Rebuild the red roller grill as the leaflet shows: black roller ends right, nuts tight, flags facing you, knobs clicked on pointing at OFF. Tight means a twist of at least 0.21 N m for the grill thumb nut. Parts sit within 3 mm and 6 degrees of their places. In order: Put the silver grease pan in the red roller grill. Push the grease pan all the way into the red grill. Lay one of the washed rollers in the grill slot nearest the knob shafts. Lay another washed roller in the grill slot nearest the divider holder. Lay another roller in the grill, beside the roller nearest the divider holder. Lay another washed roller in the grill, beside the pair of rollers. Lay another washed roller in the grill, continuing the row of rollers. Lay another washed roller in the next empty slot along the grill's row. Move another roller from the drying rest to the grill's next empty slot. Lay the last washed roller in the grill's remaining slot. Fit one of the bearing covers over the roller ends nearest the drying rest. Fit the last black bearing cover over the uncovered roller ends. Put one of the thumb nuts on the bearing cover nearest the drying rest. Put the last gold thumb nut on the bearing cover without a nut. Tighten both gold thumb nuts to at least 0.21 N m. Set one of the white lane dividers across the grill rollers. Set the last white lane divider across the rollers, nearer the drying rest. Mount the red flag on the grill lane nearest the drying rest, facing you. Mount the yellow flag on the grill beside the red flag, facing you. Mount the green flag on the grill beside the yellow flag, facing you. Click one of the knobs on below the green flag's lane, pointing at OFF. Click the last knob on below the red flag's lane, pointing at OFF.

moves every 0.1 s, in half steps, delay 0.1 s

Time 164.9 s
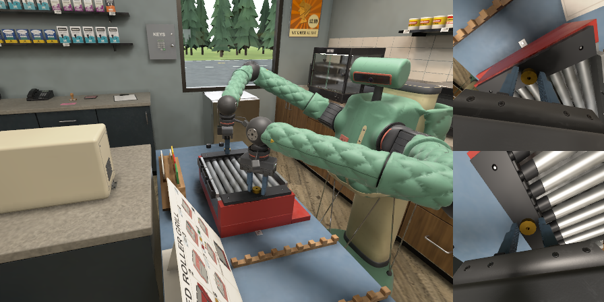C524 R500620513500600500512500401039e537541632 L524620426500600500406500535038e626573351

R502498501499394502500e483536498 L502496501500394500500e492490506
R502500501500394500500 L502498501500394500500
R502496501500394500500e483534496 L502496501500394500500e491490508
R503498503500394500500 L502498501500394500500
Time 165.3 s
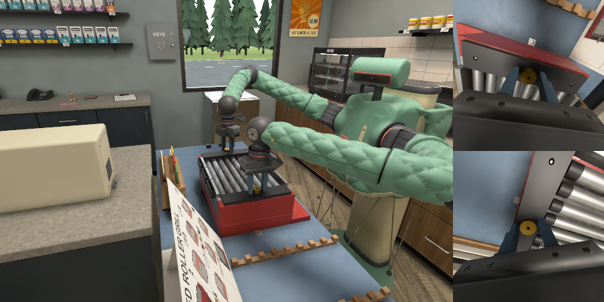C524 R500620513500600500580500440039e535548634 L524620426500600500410500456038e627570351

R502496501500392500500e486532495 L502496504500392500500e491490508
R500500503500394500500 L502498504500392500500
R502498501500392500500e487532494 L502496501500392500500e488488508
R503498503500394500500 L502496501500394500500
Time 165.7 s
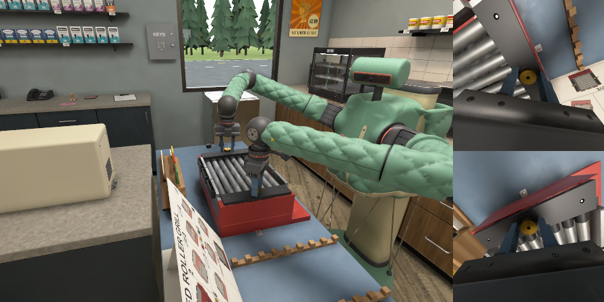C524 R500620513500600500599500517039e533553635 L524620426500600500470500405038e627568352

R502496501500394500500e487528494 L503496503500394500500e491488508
R502498501500394500500 L503496503500396500500
R502498501500394500500e488528492 L502496501500394500500e491488508
R503498503500392500500 L502498501500392500500
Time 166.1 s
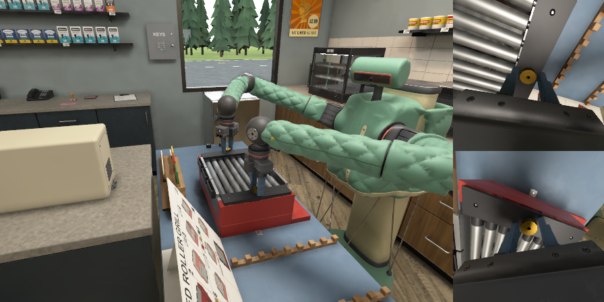C524 R500620513500600500556500583039e532559636 L524620426500600500548500412038e628564353

R502496501500394500500e488526492 L502496501500392500500e492488509
R502498501500392500500 L502496501502392501500
R502498501500392500500e489526491 L502496501502392501500e492486509
R502498501500394500500 L502498501500394500500
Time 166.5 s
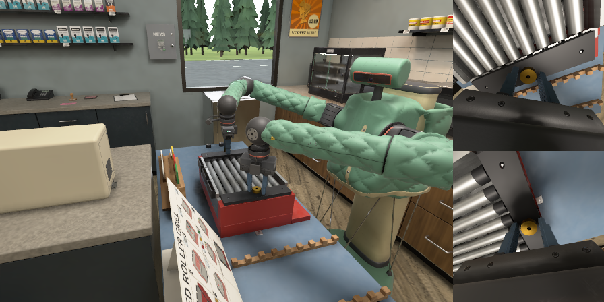C524 R500620513500600500478500598039e530563636 L524620426500600500597500475038e628561353

R502496501500402500500e491522492 L502496501500402500500
R502498504500422500500 L503498503500422500500
R502498504499446502461 L503496503500446500462
R502498501499472502500 L502496504500472500500
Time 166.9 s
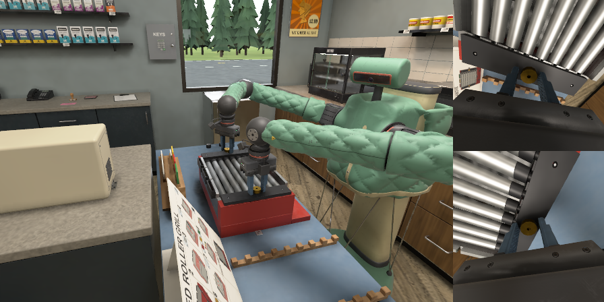C524 R500620513500600500423500564039e530567636 L524620426500600501592500539038e629558354

L500496503
hold
hold
hold
R502498501500522500500 L502496501499522502500e486500507
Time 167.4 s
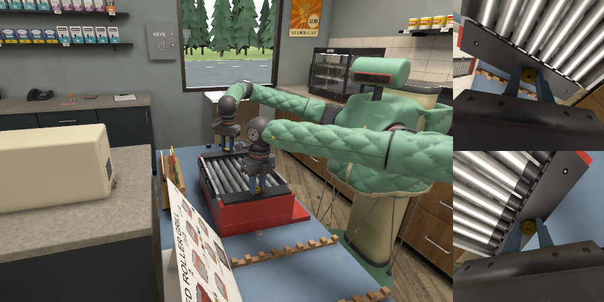C524 R500620513500600500413500548029e529568636 L525620426500600501583500555028e629557354

R502498501500550500500 L502496501499550502500
R502498501500576500500e499486489 L502496501500576500500
R502498501500596500500 L500496503500594500500
R502498501500608500500 L502496504499606502500e486518501
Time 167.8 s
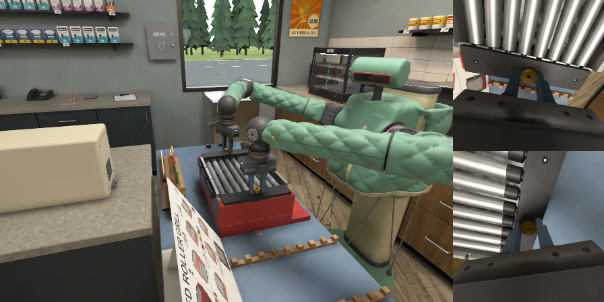C524 R500620513500600500441500580029e530566636 L524620426500600500599500516028e629558354

R502498501500608500500 L503496503499608502500
R502498501500606500500e499484486 L503496503500608500500e486520501
R502498501500606500500 L503496503500606500500
R502498501500608500500e501484487 L503496503500608500500e483522501
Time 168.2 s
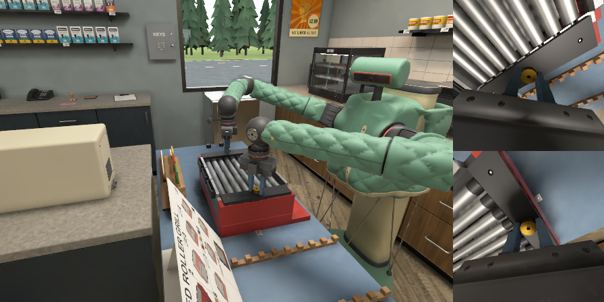C524 R500620513500600500518500598029e531562636 L524620426500600500579500439028e628562353

R502498501500606500500 L506496502500608500500
R502498501500606500500e501484487 L506496502500608500500e487518502
R502498501500606500500 L504496501498604499500
R502498501500610500500e501482487 L504496501498608499500e486518501
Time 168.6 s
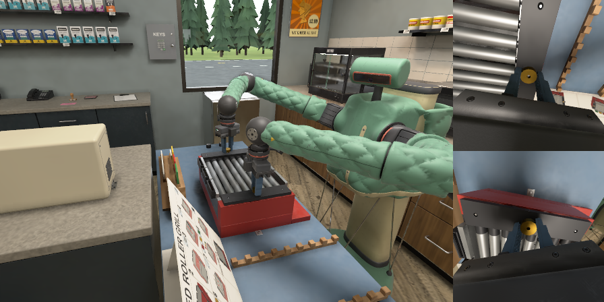C524 R500621513500600500584500554029e532557635 L524620426499600500510500400028e628565352

R502498501499606502500 L506496500498606499500
R502498501499604502500e501482487 L506496500498606499500e487516502
R502498501500606500500 L506496500498606499500
R502498501500606500500e503480484 L504496498498606499500e487516502
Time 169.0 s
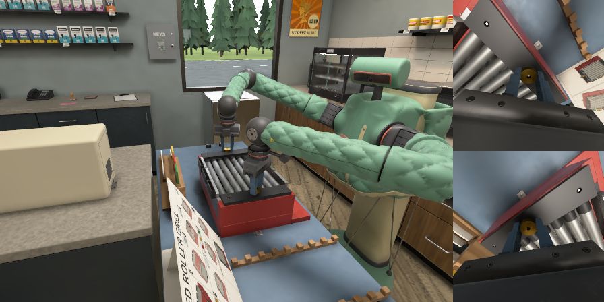C524 R500621513500600500597500477029e534551634 L524620426499600501435500424028e627569352

R502498501499608502500 L504496498498608499500
R502498501500608500500e503478484 L504496498499608502500e487516502
R502498501500606500500 L503496497499606502500
R502498501500606500500 L503496497497606500500e486514504
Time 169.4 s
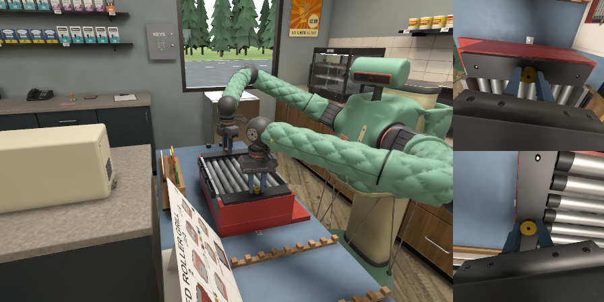C524 R500621513500600500550500414029e536545633 L524620427500600501400500495028e626572351

R502498501500608500500e506474481 L503496497497608500500
R502498501500608500500 L503496497499606502500
R502498501500608500500 L503496497499608502500e490516502
R502498501500606500500 L501496498499606502500
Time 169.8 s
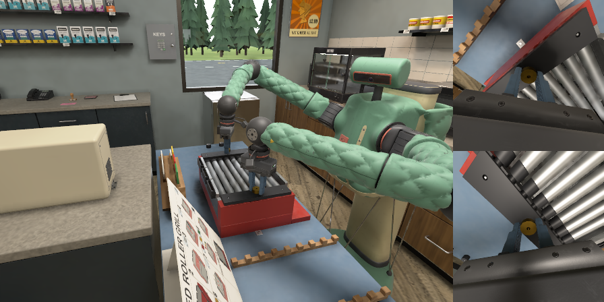C524 R500621513500600500481500402029e539538631 L525620426500600501421500562028e626575351

R502498501500608500500e508468473 L500496497499608502500e489514504
R502498501500606500500 L501496498499608502500
R502498501500608500500 L500496500499608502500e489512504
R502498501500592500500 L500496500500592500500
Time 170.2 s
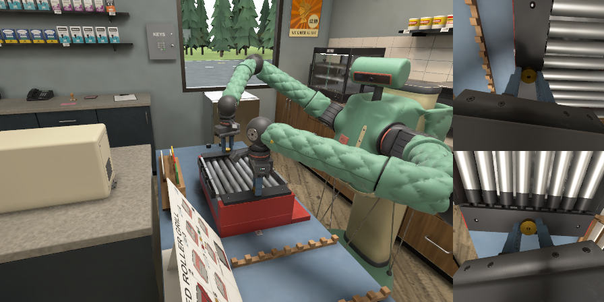C524 R500621513500600500411500454029e542530628 L525620426500600500500500600028e625577351

R502498501500572500510 L500496500500572500510
R502498501500544500509 L500496500499542502500
L500496500499516502500
R502496501 L500496503500504500500
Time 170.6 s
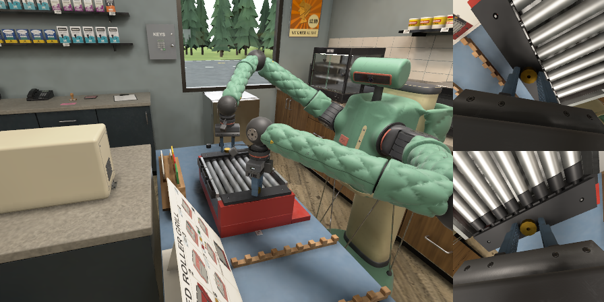C524 R500621513500600500400500498038e545525625 L524620426500600500544500590038e625579351

L502496504
R503496503500486500500 L503496503500486500500e490500505
R503496503500464500500 L503496503500464500500
R500498503500436500500e480528499 L500496503500436500500e493494505
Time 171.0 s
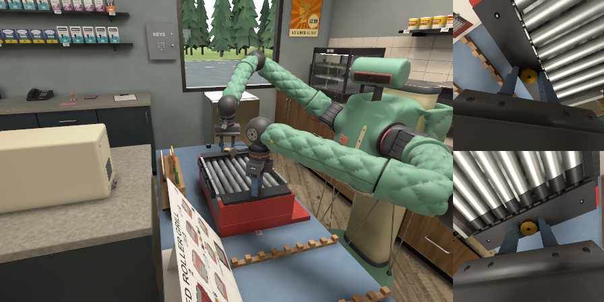C524 R500621513500600500400500490038e544525625 L525620426500600500537500593038e625579351

R500498503500412500500 L500498503500412500500
R502498501500398500500 L500496503500396500500e493492505
R502498504499394502500 L502498501500394500500
R503498503499394502500 L503496503499394502500e493494505
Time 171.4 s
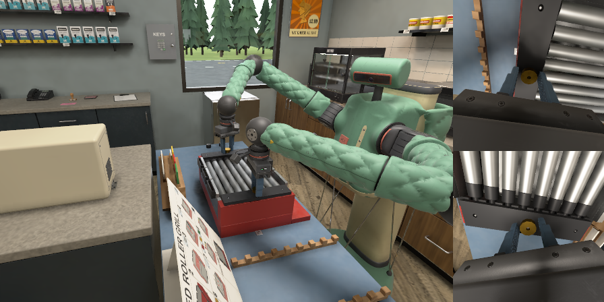C524 R500621513500600500429500430038e541531628 L524620426500600501470500595038e625576351

R502498501500396500500e477540502 L503496503500394500500
R502498501500394500500 L502496501500392500500
R502498501500394500500 L502498501500396500500e488492508
R500498503500392500500 L502498504500394500500
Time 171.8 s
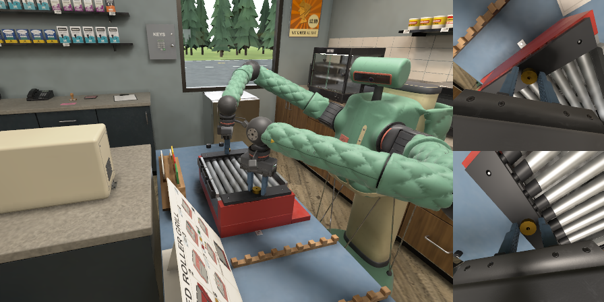C524 R500621513500600500502500400038e538539631 L524620426500600500410500544038e626574351

R500496503500396500500e483536498 L502494504500394500500e491492508
R503498503500394500500 L502496501500394500500
R503498503500392500500e484534497 L502496501500392500500e491490508
R502498501500394500500 L502498501500394500500
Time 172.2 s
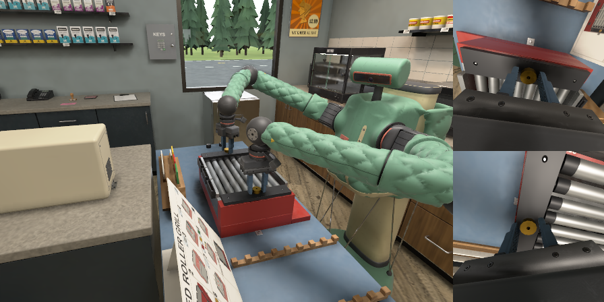C524 R500621513500600500573500432038e536547633 L524620426500600500406500466038e627572351

R502496501500392500500e484534497 L502496501500392500500e491490508
R502498501500392500500 L502496501500392500500
R502498501500394500500e487530497 L502496504500394500500e491490508
R502498501500394500500 L503498503500394500500
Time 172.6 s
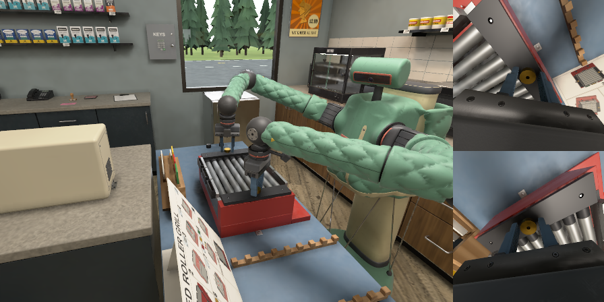C524 R500621513500600500600500497038e533553634 L524620426500600500451500413038e627569352

R503496503500396500500e488530495 L502496501500394500500e489488506
R503498503500394500500 L502496501500392500500
R502498501500394500500e487528494 L502496501502394501500e493488508
R500498503500392500500 L502496501502394501500
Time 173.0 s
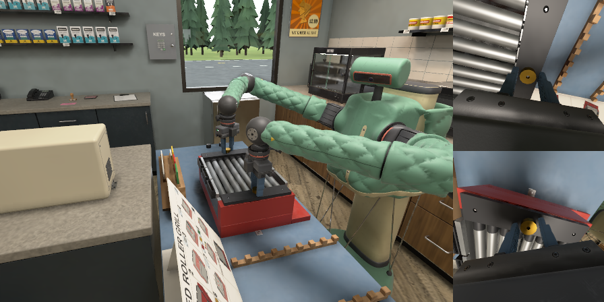C524 R500621513500600500564500577038e532558635 L524620426500600500540500408038e627565352

R502498501500394500500e490526494 L503496503500396500500e491488508
R502498501500394500500 L502498504500394500500
R502496501500394500500 L502496501500392500500e489488509
R502498501500392500500e489526491 L502496501500392500500
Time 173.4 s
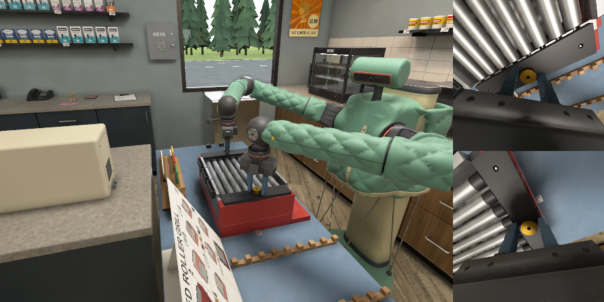C524 R500621513500600500488500599038e531562636 L524620426500600500594500465038e628562353

R502498501500392500500 L502496501500392500500
R503498503500400500500 L502496501500400500500e491488508
R502498504500420500500 L502498501500420500500
R500496503500448500462 L503496503500448500462
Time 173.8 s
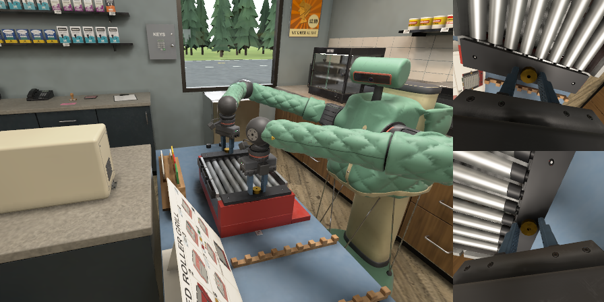C524 R500621513500600500423500563038e530567636 L524620426500600500592500540038e629558354

R502498501500474500500 L503496503500474500500
hold
hold
R502496501502500501500
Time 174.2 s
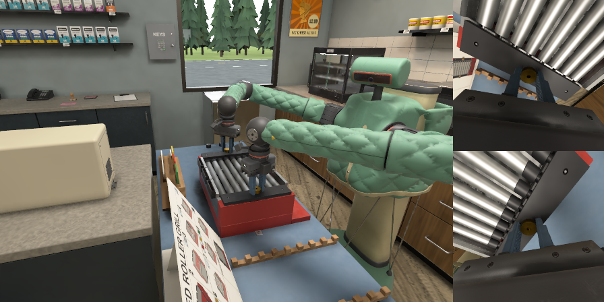C524 R500621513500600500413500549029e529569636 L524620426500600500583500555028e629557354

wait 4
L502496504
L500496506
hold
hold
R502496501499522502500e498496490 L500496506500522500500
R502496501499548502500 L500496506502548501500e485510505
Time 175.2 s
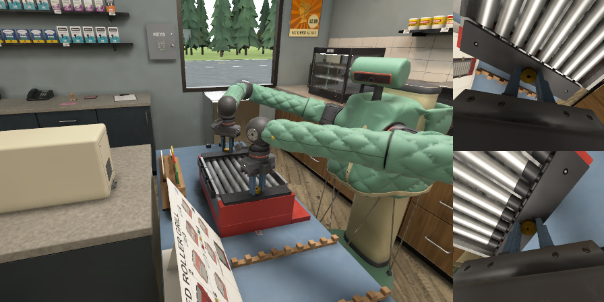C524 R500621513500600500413500549029e529569636 L524620426500600500584500555028e629557354

R502496501500576500500 L500496506502574501500
R502496501500596500500e498490490 L502496504500596500500e486518501
R502496501499604502500 L502496504502606501500
R502496501499608502500e501484490 L502496507502610501500e484522500
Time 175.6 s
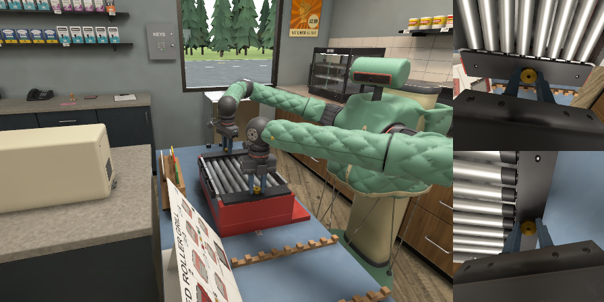C524 R500621513500600500441500581029e530565636 L524620426500600500599500516028e628559354

R502496501500608500500 L503496505500610500500
R502496501500608500500e501484487 L503496505500610500500e484524500
R502496501500608500500 L503496505500610500500
R502496501500608500500e501484487 L503496505500610500500e486518501
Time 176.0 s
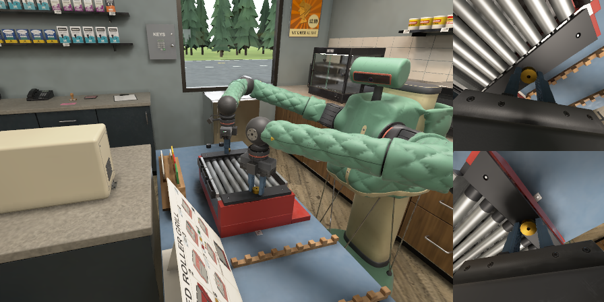C524 R500621513500600500527500596029e531561636 L524620426500600500573500432028e628563353

R502496501500608500500 L503496505501610498500
R502496501500606500500e499482486 L505496504501608498500e486518504
R502496501500606500500 L505496504500606500500
R502498501500608500500e500482484 L505496504500608500500e486520501
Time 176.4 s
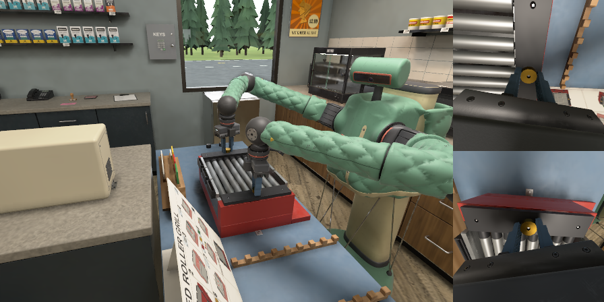C524 R500621513500600500589500546029e533556635 L524620426500600500501500400028e627566352

R502496501500608500500 L505496504500608500500
R502496501500608500500e502480483 L506496502500610500500e486516504
R500496500500606500500 L504496501498608499500
R500496500500606500500 L504496501498608499500
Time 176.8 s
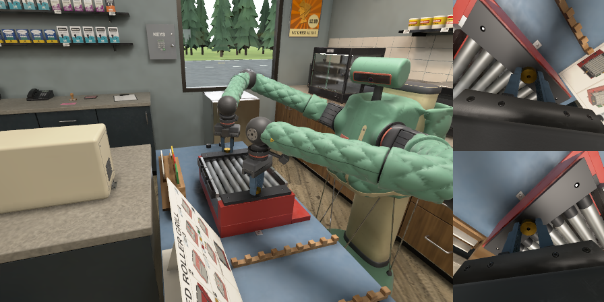C524 R500621513500600500594500467029e534550635 L524620426499600500428500431028e627570352

R500496500500608500500e503476481 L504496501500608500500e487516502
R500496500500608500500 L504496501500608500500
R500498500500604500500 L503496500500608500500e486516504
R500496500500606500500 L502496501500610500500
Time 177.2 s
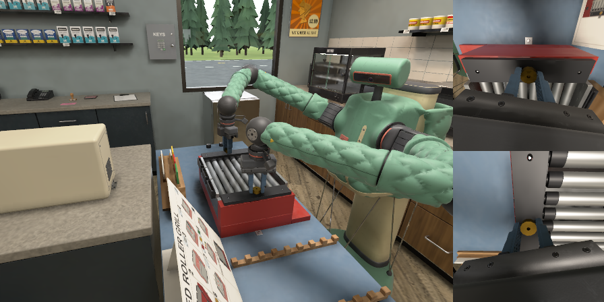C524 R500621513500600500541500409029e536544633 L524620426500600500400500504028e626573351

R500496500500608500500e506470478 L502496501500610500500e488514505
R500496500500608500500 L502496501500608500500
R500496500500606500500 L502496501500606500500e485514505
R502496501500606500500 L502496501500606500500
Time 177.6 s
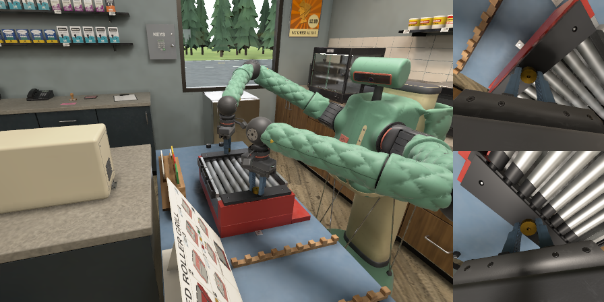C524 R500621513500600500472500404029e539537631 L525620426500600500428500569028e626575351

R502496501502608501500e509466471 L500496503499608502500e489514504
R502498501500608500500 L500496503499608502500
R502496501500594500500 L500496503500594500500
R502496501500570500510e505476473 L500496503500570500510e489508504
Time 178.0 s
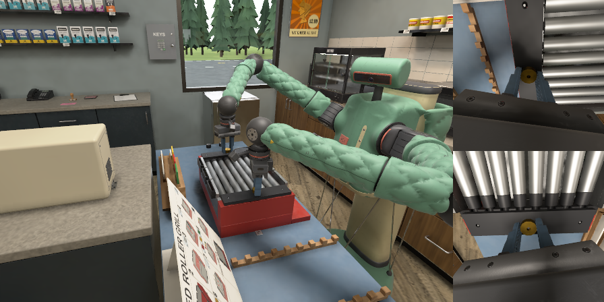C524 R500621513500600500407500464029e542529627 L525621426500600500511500599028e625578351

R502496501500542500509 L499496504500542500500
R502496501500516500500 L500496503500516500500
R500498503
hold
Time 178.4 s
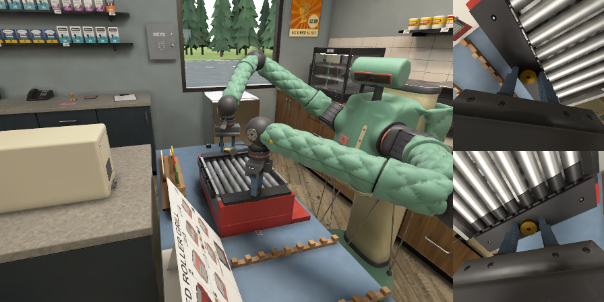C524 R500621513500600500400500498039e544525625 L524620426500600500544500590038e625578351

R503496503500486500500 L502496504500486500500
R503496503500464500500 L502496504500464500500
R500498503500436500500 L502496501499436502500
R500498503500410500500 L502496501499410502500e493494505
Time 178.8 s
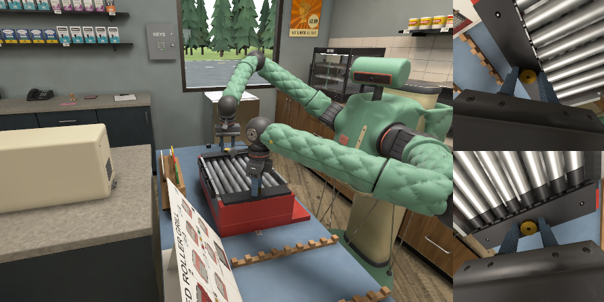C524 R500621513500600500401500486038e544526626 L524620426500600500533500594038e625578351

R500498503500400500500 L502496504500400500500
R503498503500396500500e478542504 L502496504500396500500e493492505
R503498503500392500500 L502498501500392500500
R503498503500394500500 L502496501500394500500e493492505
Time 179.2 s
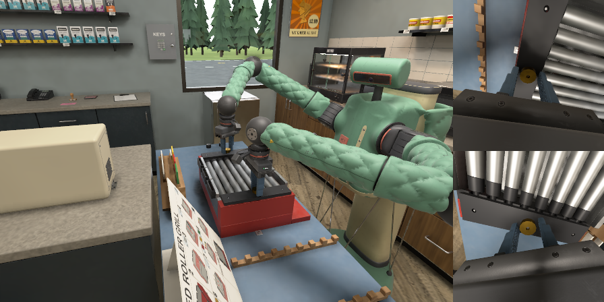C524 R500621513500600500436500423038e540534629 L524620426500600500461500592038e625576351

R502498501500394500500 L502496501500394500500
R502498501500396500500e480538501 L502496504500396500500e492492506
R500498503500394500500 L503498503500392500500
R502496501498394499500e483536501 L502496501500394500500e492490506
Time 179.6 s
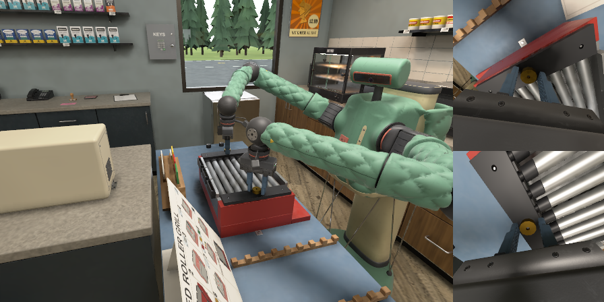C524 R500621513500600501512501401038e537542632 L524621426500600500406500535038e626574351

R503498503498394499500 L502496501500394500500
R502498501499392502500 L500496503500392500500e492488506
R502500501500394500500 L502498504500394500500
R502496501500394500500e486532495 L502496501500394500500
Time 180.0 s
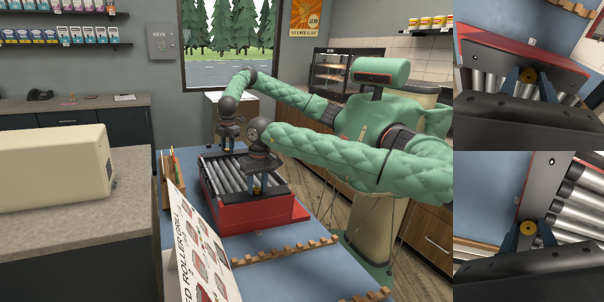C524 R500621513500600500574500432038e535549634 L524620426500600500406500465038e626571352

R500498503500396500500 L502496501500396500500
R503496503500394500500e488528495 L502496501500394500500e491488508
R503498503500394500500 L503498503500396500500
R502498501500394500500e487528494 L503494503500394500500e491490508
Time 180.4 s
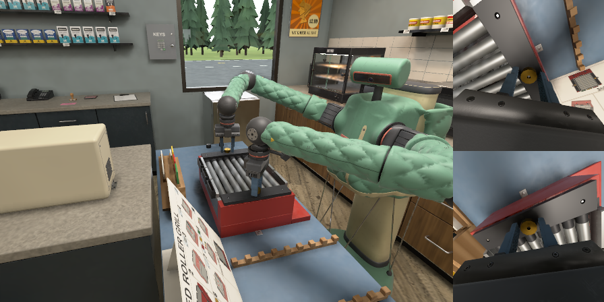C524 R500621513500600500600500507038e533554635 L524620426500600500460500408038e627568352

R502498501500394500500 L502496501500392500500
R502498501500394500500 L502498501500392500500e491488508
R502498501500392500500 L502498501500392500500
R502498501500394500500e490524494 L502494501500396500500e491488508
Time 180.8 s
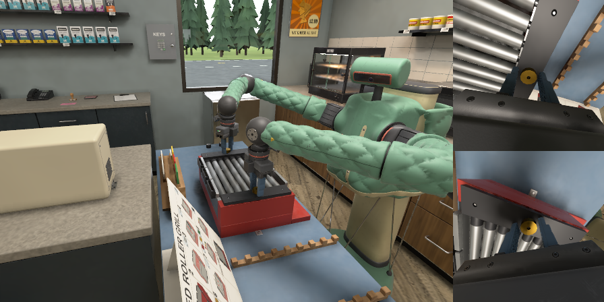C524 R500621513500600500555500583038e531560636 L524621426500600500549500413038e627565353

R502496501500394500500 L502496501500396500500
R503496503500396500500 L503496503500394500500e492484509
R502498504500394500500e491526492 L503498503502392501500
R500498503500394500500 L500496503499394502500
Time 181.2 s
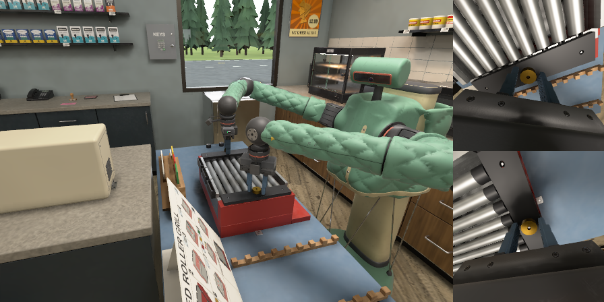C524 R500621513500600500488500599038e530564636 L524620426500600500594500465038e628561354

R502498501500398500500e491522492 L502496501500400500500
R502498501500422500500 L502498501500422500500
R502496501500446500462 L502496501500444500462
R502498501500474500500 L502496504500474500500
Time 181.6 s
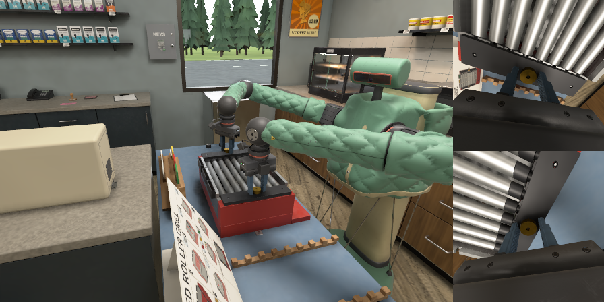C524 R500621513500600500419500559038e529568636 L524621426500600500589500545038e629558354

R502498501500492500500
L502496501
L503496503500500500500
hold
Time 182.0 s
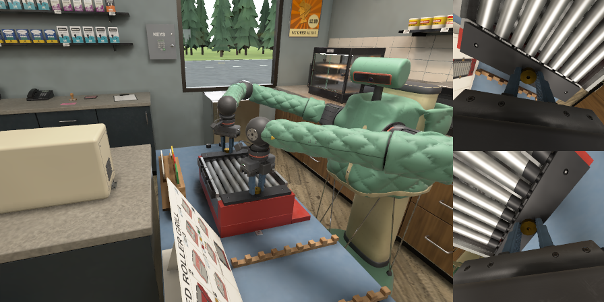C524 R500621513500600500413500548029e529568636 L524620426500600500583500555028e628558354

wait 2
R502498501500522500500 L503496503500522500500e488502505
R502498501500550500500 L503496503500548500500
R502498501500576500500e498494490 L503496503500576500500
R502498501500594500500 L503496503500596500500e486520501
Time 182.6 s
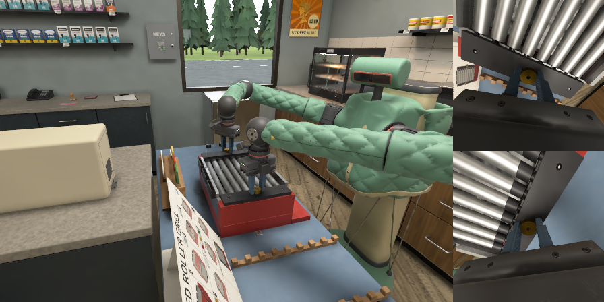C524 R500621513500600500419500559029e529568636 L524620426500600500589500545028e628558354

R502498501500602500500 L503496503500606500500
R502498501500608500500e501486490 L502496501500610500500e484522500
R502498501500606500500 L502496501500606500500
R502498501500606500500e499484489 L502496501500608500500e486520501
